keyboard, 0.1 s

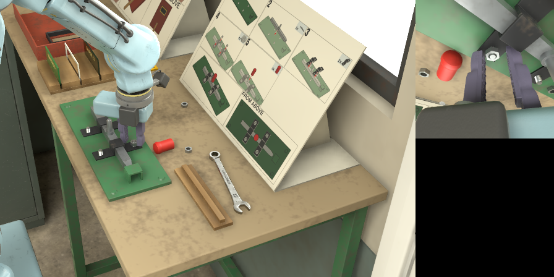R -119 717 958, 1 100 1, -96 1 27, 22. Camera 1667, 1 60 80, 100 -2 0

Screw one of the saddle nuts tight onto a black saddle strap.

> d1 r3 w1 q9 z5
